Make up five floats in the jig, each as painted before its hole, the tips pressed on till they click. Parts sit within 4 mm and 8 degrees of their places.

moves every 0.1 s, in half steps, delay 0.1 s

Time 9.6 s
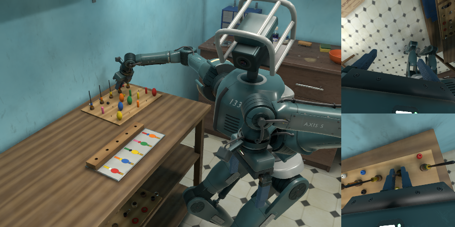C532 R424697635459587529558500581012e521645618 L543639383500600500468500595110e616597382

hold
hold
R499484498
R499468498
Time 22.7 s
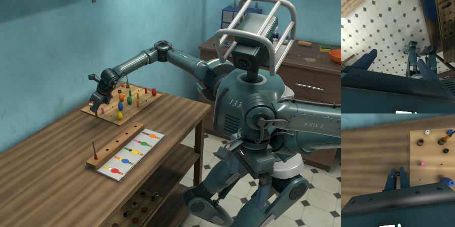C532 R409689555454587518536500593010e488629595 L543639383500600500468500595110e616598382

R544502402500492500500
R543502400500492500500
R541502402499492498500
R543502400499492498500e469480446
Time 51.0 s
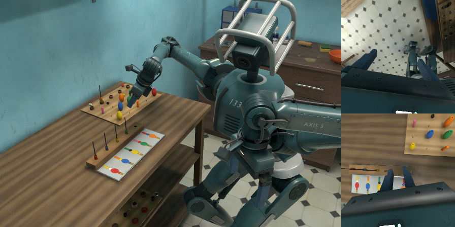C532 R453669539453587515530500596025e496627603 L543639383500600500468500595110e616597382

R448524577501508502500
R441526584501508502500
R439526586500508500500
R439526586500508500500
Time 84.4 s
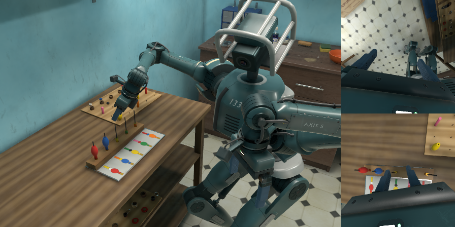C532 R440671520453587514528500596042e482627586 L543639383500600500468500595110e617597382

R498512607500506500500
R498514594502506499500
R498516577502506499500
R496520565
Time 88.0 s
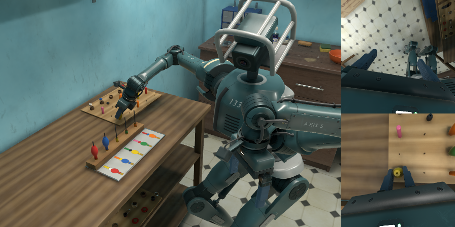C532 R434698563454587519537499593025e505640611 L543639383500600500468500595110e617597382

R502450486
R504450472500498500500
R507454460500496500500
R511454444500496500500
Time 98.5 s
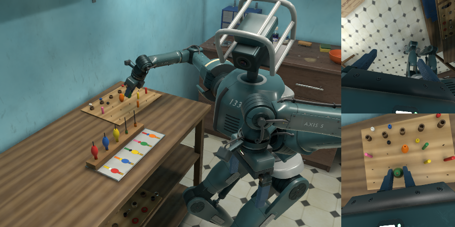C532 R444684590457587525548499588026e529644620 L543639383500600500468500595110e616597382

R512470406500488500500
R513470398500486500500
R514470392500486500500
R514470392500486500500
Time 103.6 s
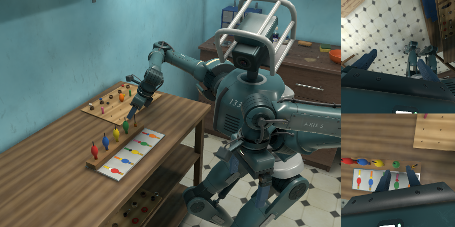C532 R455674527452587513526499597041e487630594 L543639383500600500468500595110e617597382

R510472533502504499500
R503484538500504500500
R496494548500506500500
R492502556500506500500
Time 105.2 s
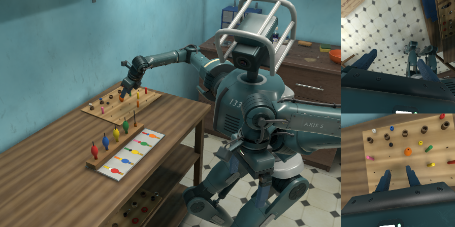C532 R439687594458587525550499587041e525643620 L543639383500600500468500595110e617597382

R480518560
R491512534501502502500
R495504514
hold
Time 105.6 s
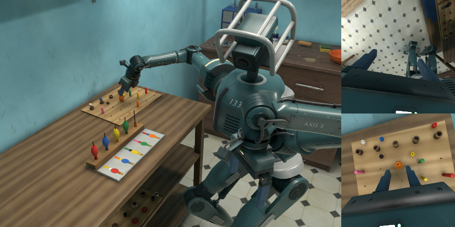C532 R435691606459587527552499585041e527644620 L543639383500600500468500595110e617597382

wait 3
R500500500
R498502501
R494514505
R488526507
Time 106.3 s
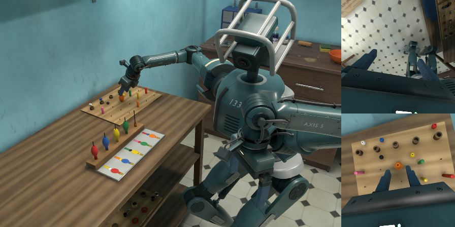C532 R435691606458587527552499585041e527644620 L543639383500600500468500595110e616597382

R482538513
R481542514
R484532509
R491520504
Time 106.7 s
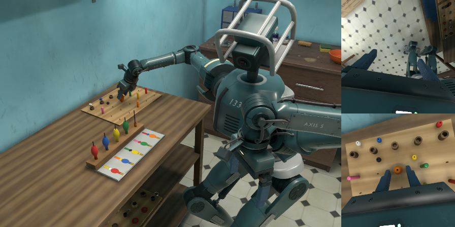C532 R432698608458587527552499585041e525644619 L543639383500600500468500595110e616597382

hold
hold
R500500500500500500460
R500500500500500500460
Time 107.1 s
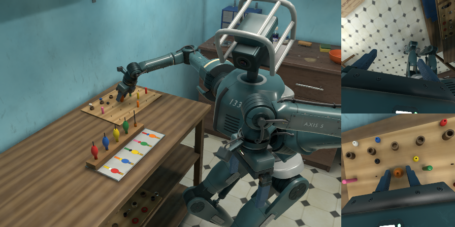C532 R431700609458587527552499585041e524643619 L543639383500600500468500595110e616597382

R500500500500500500464
hold
hold
hold
R500486500
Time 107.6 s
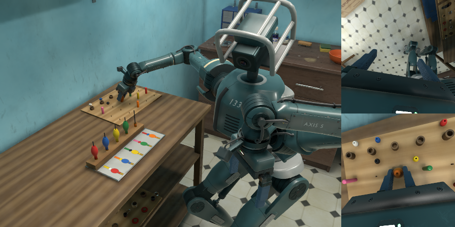C532 R431700609458587527552499585026e524643619 L543639383500600500468500595110e616597382

R502472499
R506464488
R513464470500498500500
R524460445500494500500
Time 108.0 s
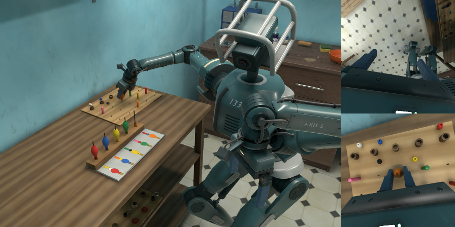C532 R431696608458587527552499585026e524643619 L543639383500600500468500595110e616597382

R534458422500492500500
R539458408500490500500
R541458402499488498500
R543460400499486498500
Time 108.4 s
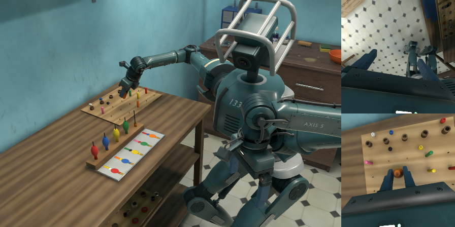C532 R438687593456587525547499588026e525643619 L543639383500600500468500595110e616597382

R543462400499486498500
R541462402500486500500
R543460400500486500500
R543460400499486498500
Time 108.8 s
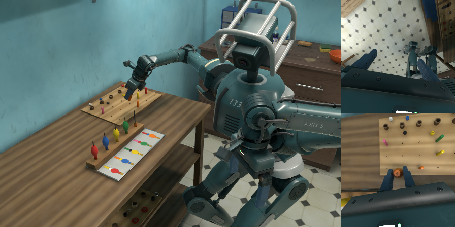C532 R447678571454587520538499592026e519641618 L543639383500600500468500595110e616597382

R541462402499488498500e440470470
R539470408499490498500e439464466
R535478416500492500500e441462462
R526492435500494500500
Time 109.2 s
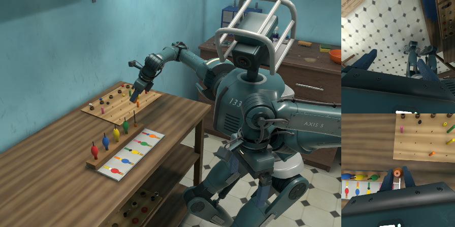C532 R457669549453587515529499596026e504634610 L543639383500600500468500595110e617597382

R520500450499496498500
R514510469499496498500
R508516484
hold
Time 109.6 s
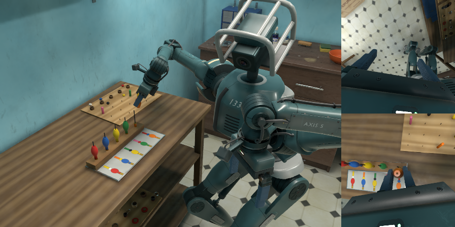C532 R461669540453587514526499596026e499631606 L543639383500600500468500595110e616597382

R500504500
hold
hold
hold
R487500502
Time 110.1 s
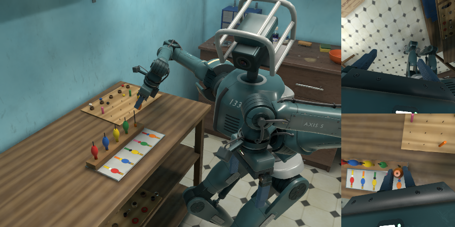C532 R461671539453587514526499597026e498631605 L543639383500600500468500595110e616597382

R478502507
R473504508
R478504507
R485504504
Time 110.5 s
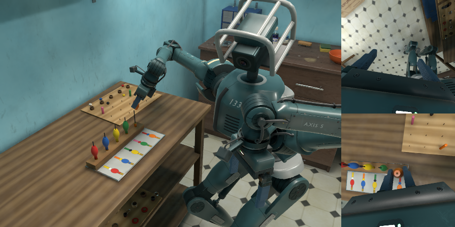C532 R457671540453587513526499597026e499632606 L543639383500600500468500595110e616598382

R491506502
R497510500
R500512500
R500518500
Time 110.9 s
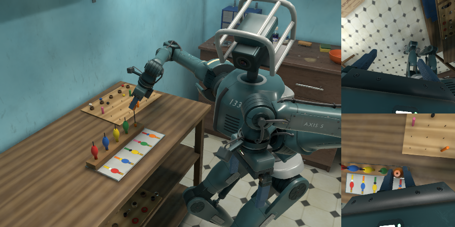C532 R455673541453587514526499597026e499633606 L543639383500600500468500595110e617598382

R500526500
R500538500
R500548500
R500554500
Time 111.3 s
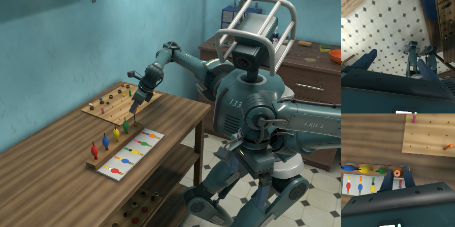C532 R455680541453587514526499597026e499635606 L543639383500600500468500595110e617598382

R500554500
R500540500
R500524500
R500510500
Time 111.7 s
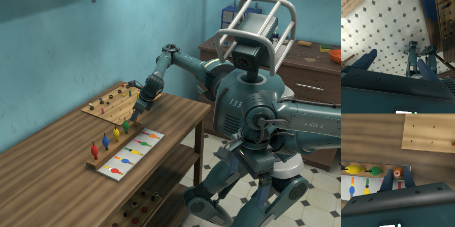C532 R455689541453587514526499597026e498638606 L543639383500600500468500595110e617598382

hold
hold
R500500500500500500515
hold
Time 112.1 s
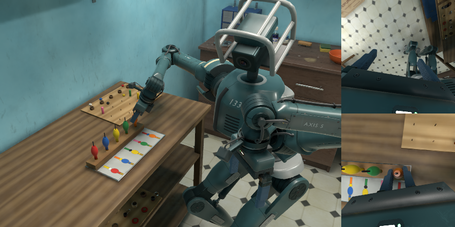C532 R455690541453587514526499597026e498638606 L543639383500600500468500595110e616597382

hold
hold
hold
hold
R509486498
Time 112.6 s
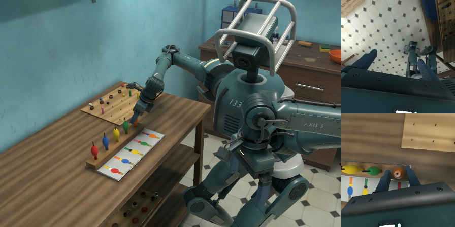C532 R455690541453587514526499597041e498638606 L543639383500600500468500595110e616597382

R516470495
R525452494
R528442494500502500487e499474496
R526442498
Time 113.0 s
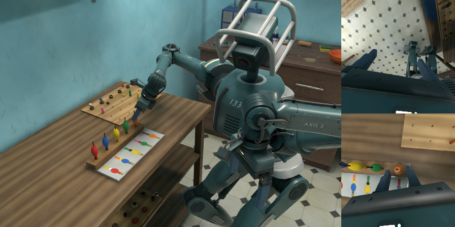C532 R458684540452587513526499597041e499637606 L543639383500600500468500595110e616597382

R520448503500502500500
R510456507500502500500
R501462512500502500500
R492472519500502500500
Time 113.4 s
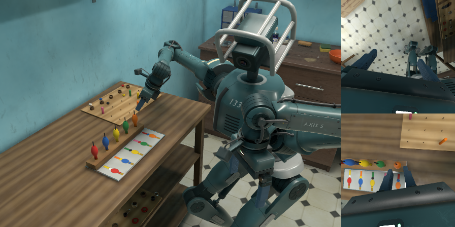C532 R462673540452587514527499596028e500632606 L543639383500600500468500595110e616597382

R481482524
R472492529500502500500
R464500535500504500500
R451512542500504500500
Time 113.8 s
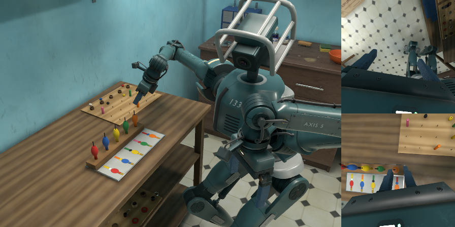C532 R459669545453587514528500596028e503633609 L543639383500600500468500595110e617597382

R438520551500504500500
R427526560500506500500
R421530564501508502500
R419532566501506502500
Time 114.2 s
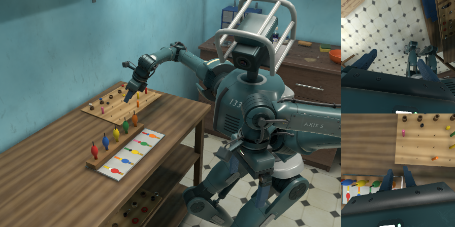C532 R446672556454587516532500595028e507637612 L543639383500600500468500595110e617597382

R419532566501506502500
R418532567500506500500
R416530565500506500500
R416532565501506502500
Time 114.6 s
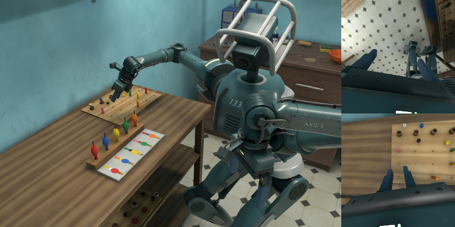C532 R429679570455587519537499593028e507638612 L543639383500600500468500595110e617597382

R418532564500506503500e478494484
R418530564500506503500
R417528562
R423530558500504500500
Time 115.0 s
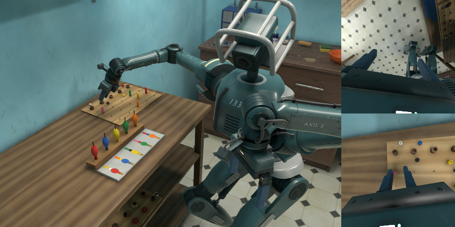C532 R411686584455587521541499591028e502638608 L543639383500600500468500595110e617597382

R433526550
R452516533
R472508519
R486502505
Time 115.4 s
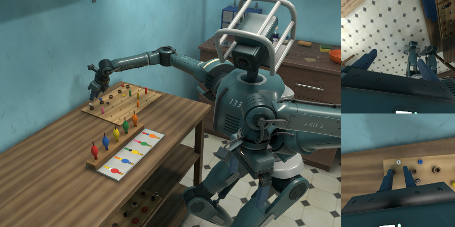C532 R397692595456587522543499590028e494638602 L543639383500600500468500595110e617597382

R496500501
hold
R500500500500502500500
hold
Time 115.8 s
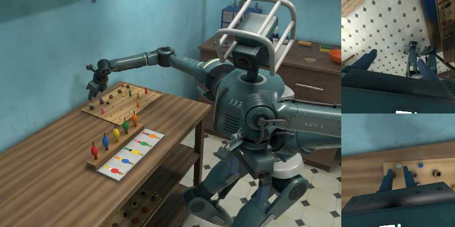C532 R396692596456587522543499590028e493639601 L543639383500600500468500595110e617597382

hold
hold
R492514503
R483532508
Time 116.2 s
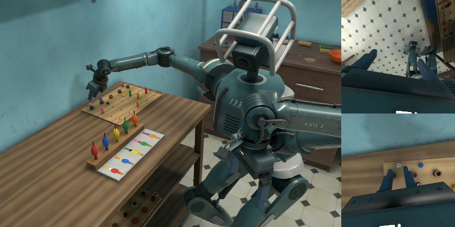C532 R395692596456587522543499590028e493639601 L543639383500600500468500595110e617597382

R477546512
R475550514
R482538509
R491520504
